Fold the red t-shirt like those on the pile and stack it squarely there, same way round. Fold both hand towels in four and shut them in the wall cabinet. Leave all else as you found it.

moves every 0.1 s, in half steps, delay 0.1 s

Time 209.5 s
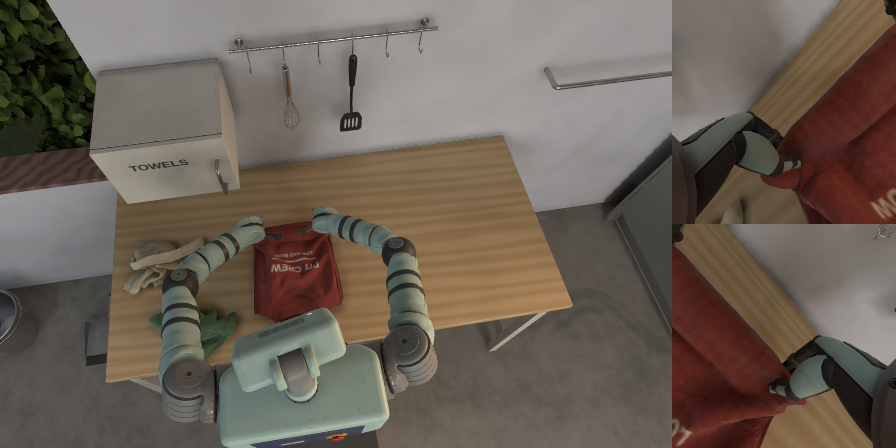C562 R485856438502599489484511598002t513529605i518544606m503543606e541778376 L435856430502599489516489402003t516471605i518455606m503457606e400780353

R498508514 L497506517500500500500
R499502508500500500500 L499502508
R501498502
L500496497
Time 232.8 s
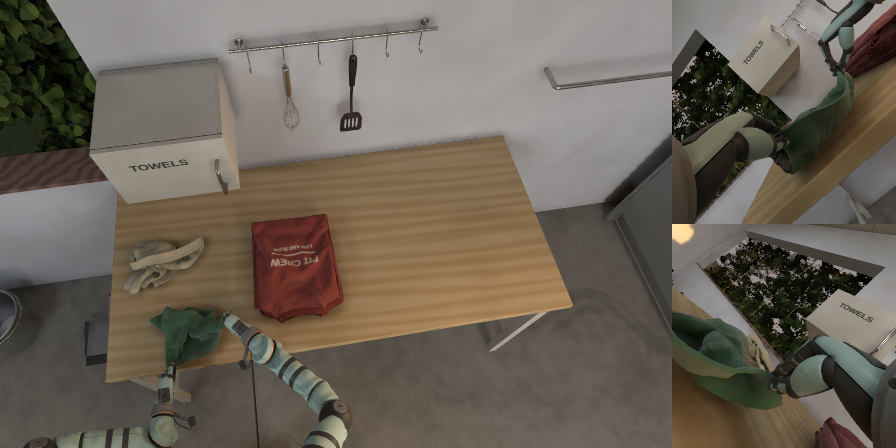C562 R411860357451573547444432547000t513532605i519543606m504532601e502823283 L375867317489576564512565425000t519443598i517434605m505473599e314822256

R510456476491528484500e507414541 L484442501489500498500
R504452475493528486500e498440528 L486442500489500498500
R502450474493526486500e489458522 L488440504489500498500
R500450476493526486500e487466519 L486442505489500498500
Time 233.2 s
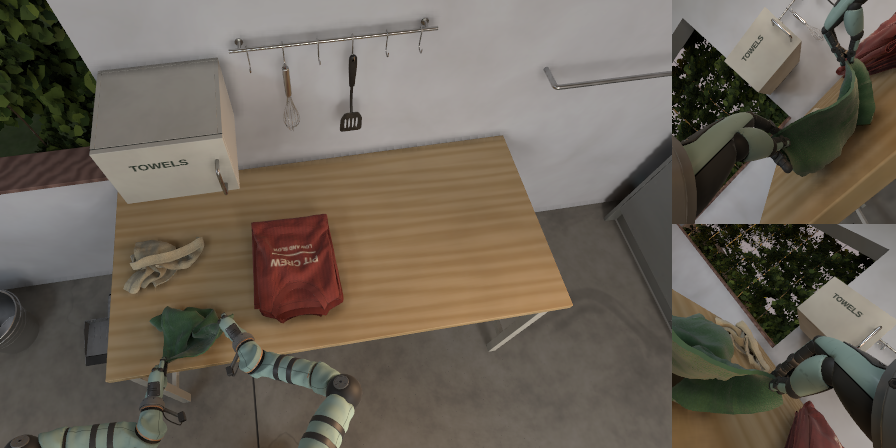C562 R414850352468580551450440563000t513532605i519543606m504532601e505802293 L372856317491582557513558419000t519443598i517434605m505473599e308814257

R498450477493528486500e481474518 L486444505489500498500
R498450477494528487500e475482517 L488442504489500498500e484456509
R498448477494526487500 L487440502487500499500e484454509
R500448476491526487500 L490440502487500499500e486456507
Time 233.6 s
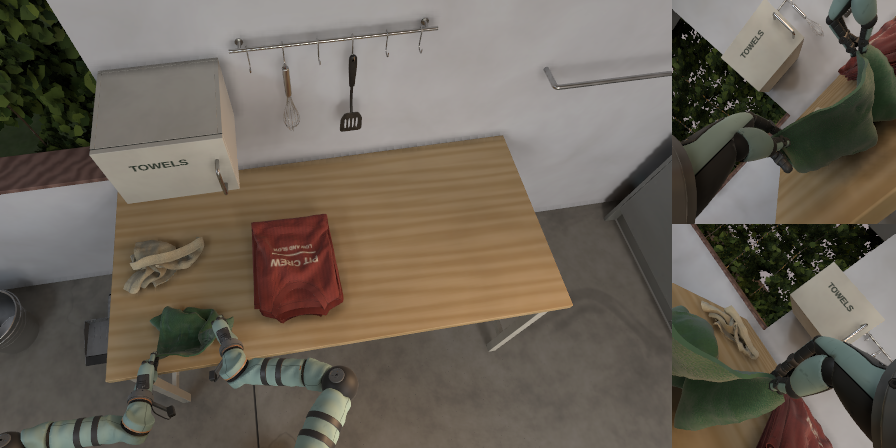C562 R415839347489585551460449576000t513533605i519543606m504532601e501795298 L368842319492587549514549414000t519443598i517434605m505473599e302803259

R501442477491526487500 L492440503489500498500e490456507
R501438477492526489500 L492440503489498498500e491454508
R502436479490528490500 L492440503489498498500e494454509
R502436479490528490500 L493440505490500500500e493454507
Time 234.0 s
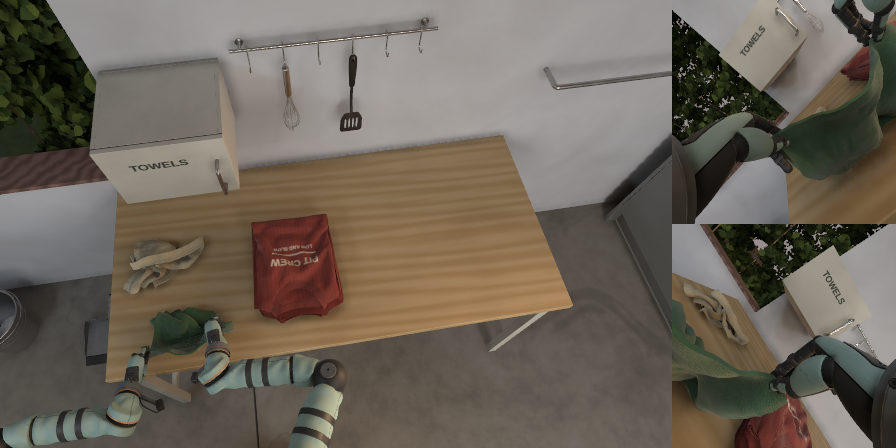C562 R416827342507589545471458586000t513533605i519543606m504532601e494792301 L366830319493591540515541410000t519443598i517434605m505473599e300793261

R502434479490526490500 L492438506490500500500
R502444482493522493500 L495448503492500499500
R500470490497514495500 L497470500
R500490497499506498500
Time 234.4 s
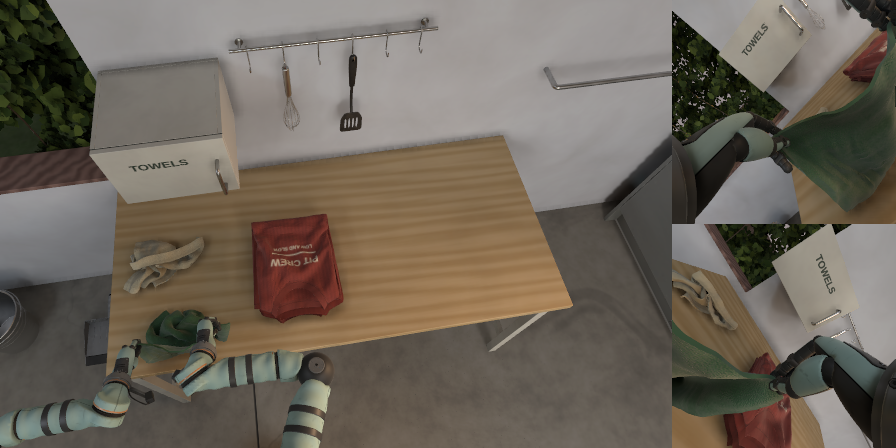C562 R416815338519591538484465592000t513533605i519543606m504532601e486789304 L365819320494594534515535407000t519443598i517434605m505473599e299785261

L502496499500500500500
hold
hold
hold
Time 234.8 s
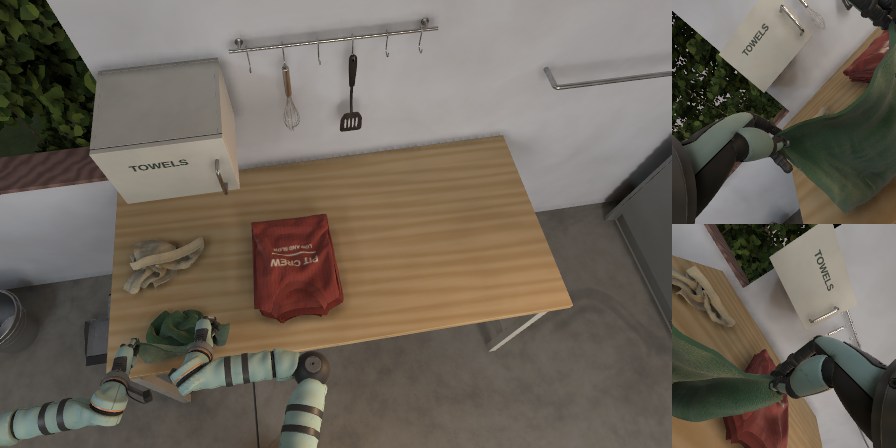C562 R417815338520591537485466593000t513533605i519543606m504532601e486789304 L365818320494594534515534407000t519443598i517434605m505473599e299785261

hold
hold
hold
hold
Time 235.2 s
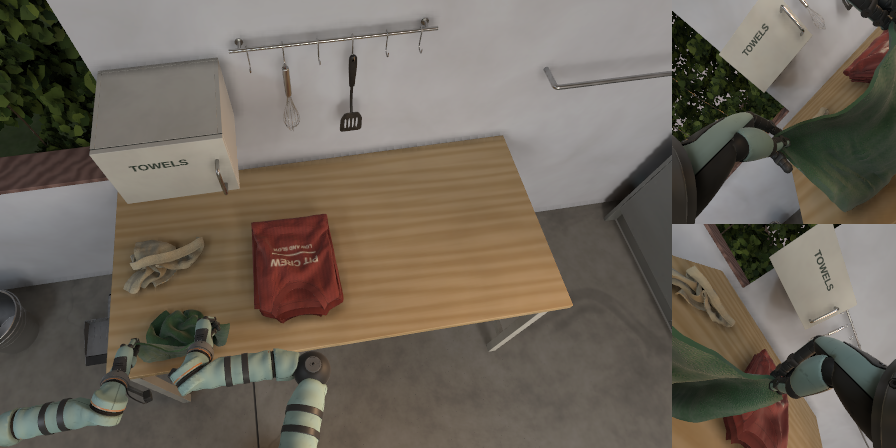C562 R416815338520591537485466593000t513533605i519543606m504532601e486789304 L365818320494594534515534407000t519443598i517434605m505473599e299785261

hold
hold
hold
hold
